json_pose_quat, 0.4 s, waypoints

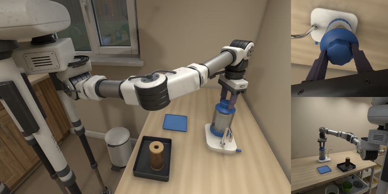R 844 -160 196, 1 0 -100, 10 100 0, 46. Base. Camera 406 -607 555, 16 85 -50, 97 -22 -6
{"arm": {"position": [0.844, -0.160, 0.196], "rotation": [0.004, 0.050, 0.999, 0.000], "gripper": 0.046}, "base": [0.000, 0.000, 0.000]}

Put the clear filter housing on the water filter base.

{"arm": {"position": [0.843, -0.161, 0.192], "rotation": [0.005, 0.145, 0.989, -0.001], "gripper": 0.033}}
